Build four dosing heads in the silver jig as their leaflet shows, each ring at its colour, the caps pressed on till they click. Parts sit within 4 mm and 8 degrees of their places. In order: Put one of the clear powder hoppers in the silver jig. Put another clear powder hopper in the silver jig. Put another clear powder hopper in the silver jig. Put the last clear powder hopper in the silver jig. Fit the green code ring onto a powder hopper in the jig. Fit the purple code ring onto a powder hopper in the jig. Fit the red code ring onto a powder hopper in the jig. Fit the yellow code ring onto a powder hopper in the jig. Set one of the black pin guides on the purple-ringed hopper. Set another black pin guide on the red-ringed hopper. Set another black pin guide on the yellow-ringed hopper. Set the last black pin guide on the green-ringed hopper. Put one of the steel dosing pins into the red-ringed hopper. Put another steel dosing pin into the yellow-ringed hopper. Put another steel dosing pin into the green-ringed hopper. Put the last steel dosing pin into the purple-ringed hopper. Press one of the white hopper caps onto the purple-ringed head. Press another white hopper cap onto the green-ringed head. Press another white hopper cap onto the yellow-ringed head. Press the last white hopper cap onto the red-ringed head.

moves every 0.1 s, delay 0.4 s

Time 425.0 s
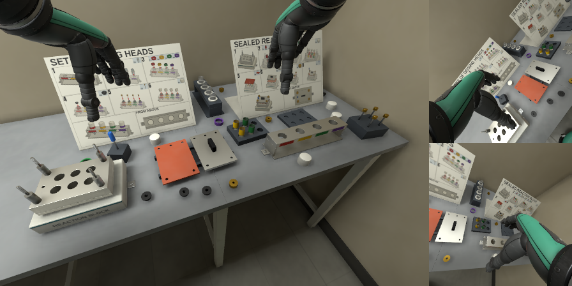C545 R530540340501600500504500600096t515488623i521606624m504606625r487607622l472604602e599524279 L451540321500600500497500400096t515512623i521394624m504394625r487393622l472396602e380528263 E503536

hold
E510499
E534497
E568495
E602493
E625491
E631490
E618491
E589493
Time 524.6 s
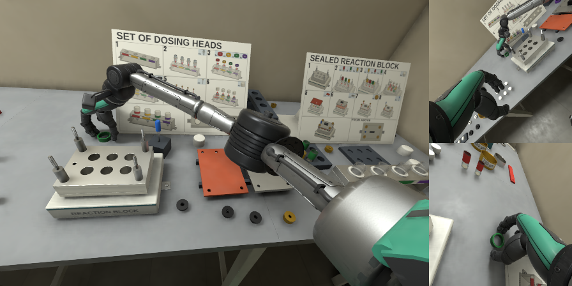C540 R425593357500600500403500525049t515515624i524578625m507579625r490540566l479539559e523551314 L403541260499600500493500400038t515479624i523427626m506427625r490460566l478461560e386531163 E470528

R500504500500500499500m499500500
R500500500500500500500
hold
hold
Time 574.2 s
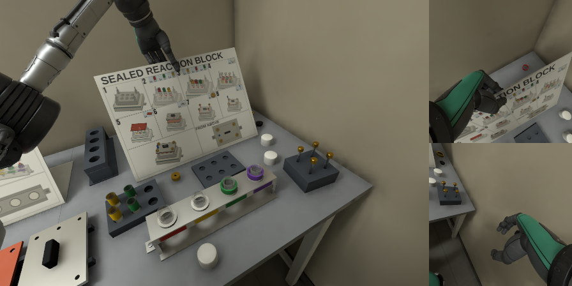C538 R586541266500600500549500587046t515516624i524577625m506577625r490540566l479539559e620536187 L464536389544588483535466413000t516461623i522449626m503450623r487452622l472451609e420526308 E522525

L511466476500503500500
L510460478501505500500
L510456478501505500500
L510456477501505501500
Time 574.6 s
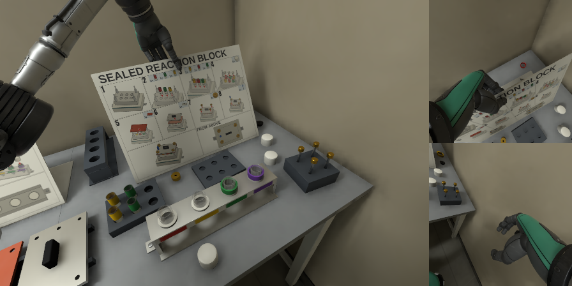C538 R586541266500600500549500587046t515516624i524577625m506577625r490540566l479539559e620536187 L468533382544588483535466412000t516462623i522450626m503451623r487453622l472451609e417526306 E522525

L511458474501505501500e507474495
L513463472502508500500e500476492
L513467469504513500500e495480491
L514472467505517501500e496483492
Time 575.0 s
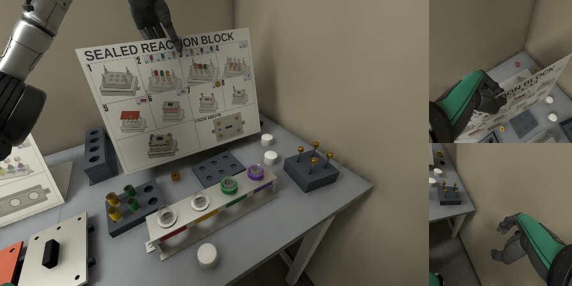C538 R586541266500600500549500587046t515516624i524577625m506577625r490540566l479539559e620536187 L472518373543589482530468410000t516462624i522450625m503451623r487453621l472451609e419521306 E522525

L516473464505518501500e495483491
L517476462505518501500e497487493
L518476460505519500500t504462478i496529484r502505498e496486492
L518477459505518500500e498484492
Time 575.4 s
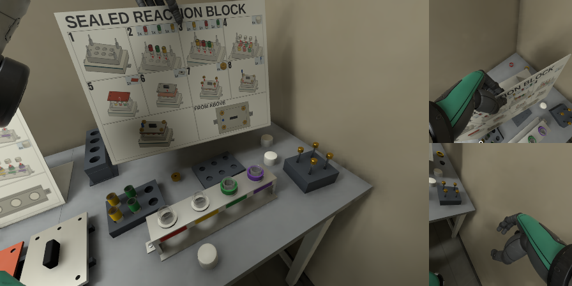C538 R586542266500600500549500587046t515516624i524577625m506577625r490540566l479539559e620536186 L477504363540590481520471406000t516462624i522450625m503451623r487453621l472451609e420512304 E522525

L517477460505518500500e500486493
L516480465505516501500
L512484474504512501500
L507490484502507500500e502493497
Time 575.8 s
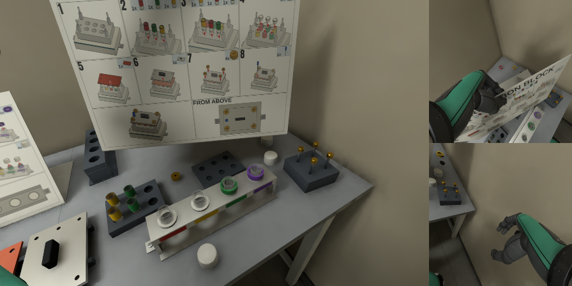C538 R586541266500600500549500587046t515516624i524577625m506577625r490540566l479539559e620537186 L484494347533592479496479402000t516462624i521450625m503451623r487453621l472451609e418506301 E522525

L503495493e499496497
L500498498
hold
hold
